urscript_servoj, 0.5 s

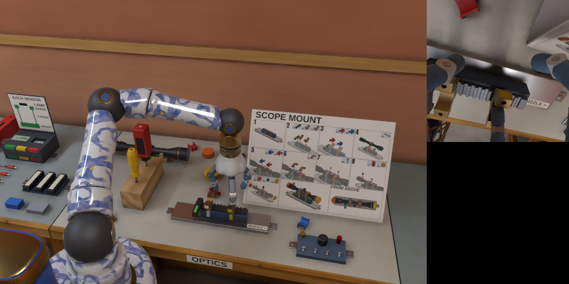R joints -19 60 -83 106 63 77 21, 429 -246 78, 1 1 -100, -23 -97 -1, 80, tips 0 -48 147, 42 24 147, -42 24 146. Torso joints 487. Base. Camera -489 -423 915, 80 20 -57, 22 -98 -3
servoj([-0.3329, 1.0505, -1.4502, 1.8550, 1.1041, 1.3370, 0.3692])
rq_move(111)
set_thumb([0.000, -0.048, 0.147])
set_index([0.042, 0.024, 0.147])
set_middle([-0.042, 0.024, 0.146])
set_torso([0.487])
set_base([0.000, 0.000, 0.0000])

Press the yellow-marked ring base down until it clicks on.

servoj([-0.3265, 1.0583, -1.4292, 1.8642, 1.1226, 1.3186, 0.3596])
set_middle([-0.042, 0.024, 0.147])
set_base([0.000, 0.000, -0.0001])
